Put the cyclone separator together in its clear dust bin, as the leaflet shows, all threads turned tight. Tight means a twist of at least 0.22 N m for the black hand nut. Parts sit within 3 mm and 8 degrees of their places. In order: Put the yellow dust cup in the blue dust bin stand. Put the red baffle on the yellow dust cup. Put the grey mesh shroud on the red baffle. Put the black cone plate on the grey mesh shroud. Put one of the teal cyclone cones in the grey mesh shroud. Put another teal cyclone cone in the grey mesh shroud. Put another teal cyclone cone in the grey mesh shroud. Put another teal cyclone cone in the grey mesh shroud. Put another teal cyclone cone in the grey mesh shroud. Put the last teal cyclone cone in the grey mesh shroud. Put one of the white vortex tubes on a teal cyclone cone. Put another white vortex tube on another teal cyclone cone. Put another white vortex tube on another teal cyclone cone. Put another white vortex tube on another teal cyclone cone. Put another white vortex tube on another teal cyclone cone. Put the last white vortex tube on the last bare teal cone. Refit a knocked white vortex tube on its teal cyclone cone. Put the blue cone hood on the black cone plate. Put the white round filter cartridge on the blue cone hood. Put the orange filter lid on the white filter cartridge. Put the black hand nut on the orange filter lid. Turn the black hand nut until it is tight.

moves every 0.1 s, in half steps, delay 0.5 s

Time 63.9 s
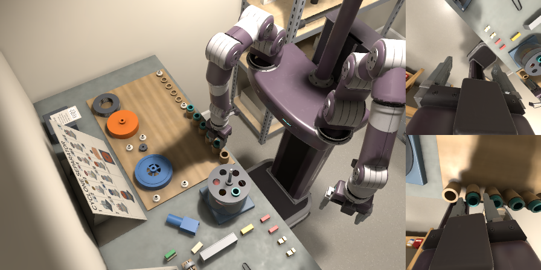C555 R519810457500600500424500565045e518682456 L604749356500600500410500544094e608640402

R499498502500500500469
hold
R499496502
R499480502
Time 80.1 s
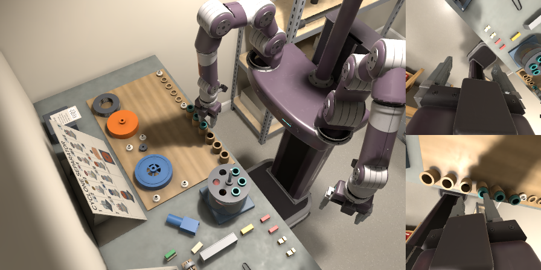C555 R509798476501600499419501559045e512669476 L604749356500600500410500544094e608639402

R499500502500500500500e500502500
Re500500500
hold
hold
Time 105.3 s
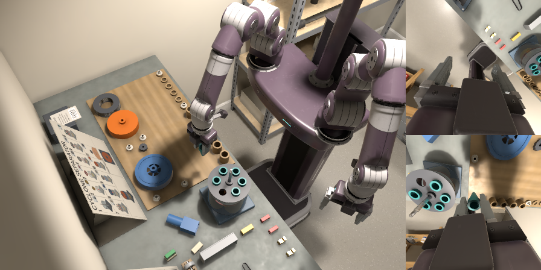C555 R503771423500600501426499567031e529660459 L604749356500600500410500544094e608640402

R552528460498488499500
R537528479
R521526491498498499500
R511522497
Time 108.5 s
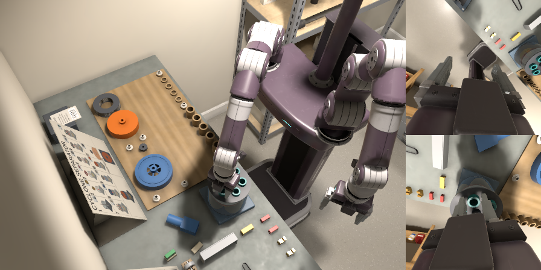C555 R519785391500600500415500552037e537681439 L604749356500600500410500544094e608640402

R452504603502514501500
R456508604502514501500
R464514606502516501500
R470520606501516502500
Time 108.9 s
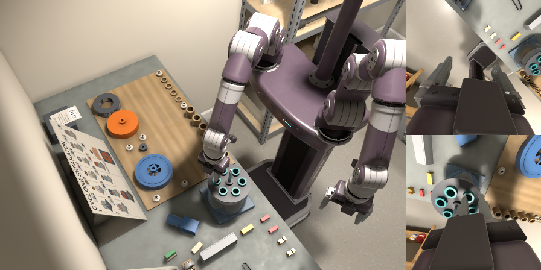C555 R510781406500600500417500556026e533672446 L604749356500600500410500544094e608640402

R476526607501516502500e462496542
R480528608502518501500e458500541 Le499502502
R482530609502520501500
R482532607502524501500
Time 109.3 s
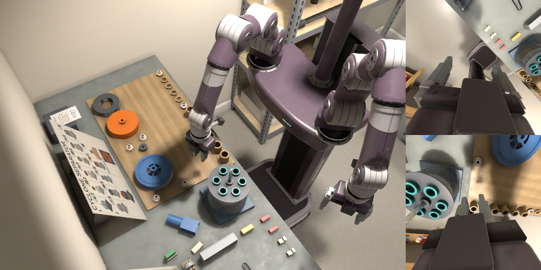C555 R500782427501600500424501565026e525667457 L604749356500600500410500544094e608640402

R482532607499530502500
R484532609499532502500
R484530609502534501500
R484530608502538501500
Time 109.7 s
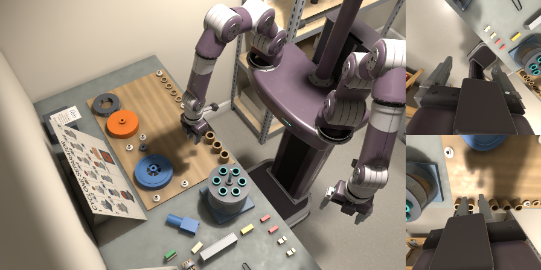C555 R495788449500600500433500574026e517665466 L604749356500600500410500544094e608640402

R483530605502538501500
R483530605502538501500
R483530603502538501500
R483530603500538500500
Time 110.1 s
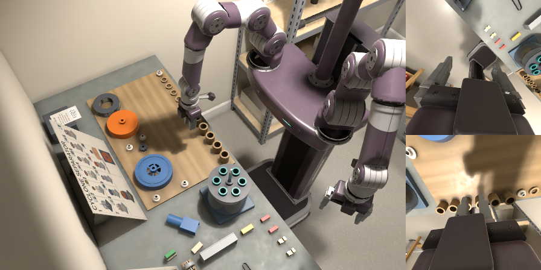C555 R491795471500600499450501587026e508669477 L604749356500600500410500544094e608640402

R484528601500538500500
R482524594499534502500
R486518571499524502500
R490510545499516502500
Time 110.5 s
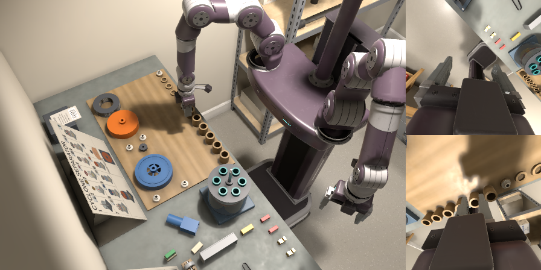C555 R488801493500600500476500597026e499674493 L604749356500600500410500544094e608640402

R496504522
R499500510500504500500
hold
hold
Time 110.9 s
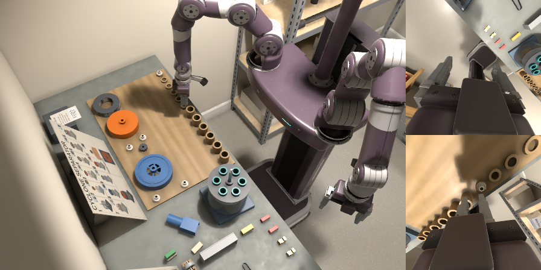C555 R484807513500600500501500600026e495680510 L604749357500600500410500544094e608640402

R500500500
hold
R500502500
R502516501
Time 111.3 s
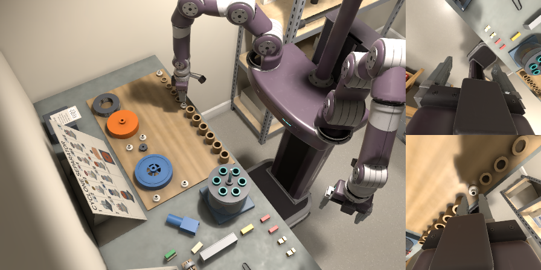C555 R483808517500600500507500600026e495682515 L604749356500600500410500544094e608640402

R502534501
R503546503500498500500
R501546502e481544503
R502534501e481534503 Le499498496
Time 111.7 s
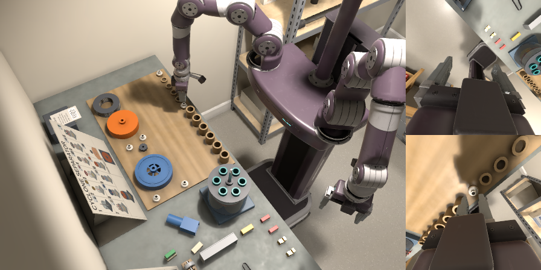C555 R483809517500600500507500600026e494682515 L604749357500600500410500544094e608640403

R502522501e489522501
R502510501e498510501
Re500502500
hold
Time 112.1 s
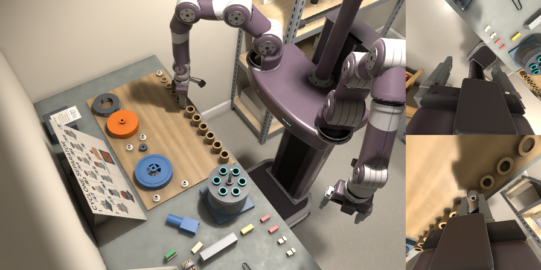C555 R483816517501600500506500600026e492688516 L604749356500600500410500544094e608640403

R502498501500500500474
hold
hold
hold
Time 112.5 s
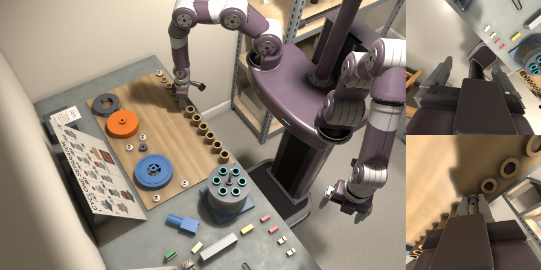C555 R483821517500600500506500600026e490694516 L604749356500600500410500544094e608640403

R502496501
R502478501499502502500
R502454501
R504426491e530430487
R507408475501496498500e546418473 Le501502504
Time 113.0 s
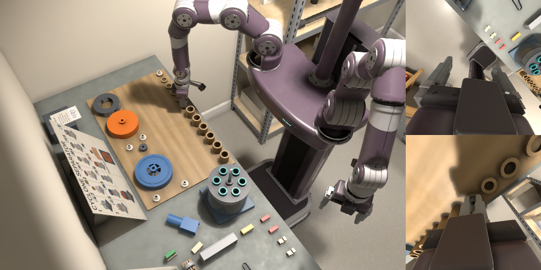C555 R483821517501600500506500600013e490693516 L604749356500600500410500544094e608640402

R512418445501484498500e541428453
R517440418501472498500e530446431
R521462402498466499500
R522474398498462499500
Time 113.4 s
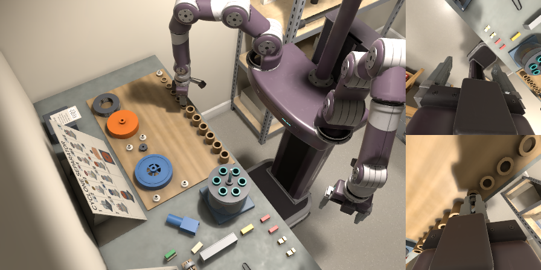C555 R483814517499600500507500600013e491689516 L604749357500600500410500544094e608640402

R522478398499460498500
R520478398499460498500
R521478396498460499500
R523478396498462499500
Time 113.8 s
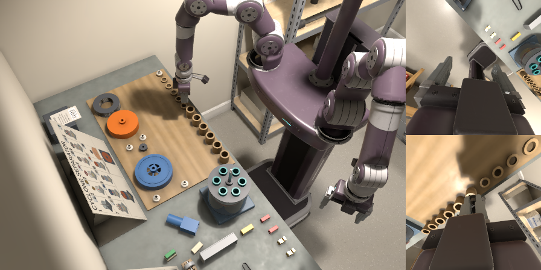C555 R486799504499600501493499600013e500674506 L604749357500600500410500544094e608640403

R521476394498462499500
R522476392498462499500
R524474391498462499500
R524476393499466498500
